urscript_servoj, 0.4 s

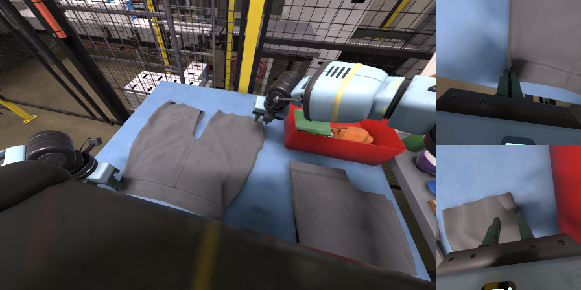R joints 124 13 -115 73 -94 54 -115, 654 -51 65, 36 10 -93, 2 -99 -11, 34. L joints -23 68 34 140 72 -85 42, 269 388 22, 2 -11 -99, 12 -99 11, 3. Torso joints 400. Base. Head 14 54. Camera 187 18 494, 56 14 -81, 25 -97 0
servoj([2.1663, 0.2200, -2.0115, 1.2769, -1.6332, 0.9375, -2.0044]) # right
rq_move(175) # right
servoj([-0.3935, 1.1935, 0.5900, 2.4454, 1.2576, -1.4771, 0.7340]) # left
rq_move(247) # left
set_torso([0.400])
set_base([0.000, 0.000, 0.0000])
set_head([0.2512, 0.9509])

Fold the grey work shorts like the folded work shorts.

servoj([2.0777, 0.1071, -1.9795, 0.9845, -1.5814, 0.9358, -2.2761]) # right
rq_move(182) # right
servoj([-0.3940, 1.1925, 0.5902, 2.4448, 1.2574, -1.4771, 0.7326]) # left
rq_move(244) # left
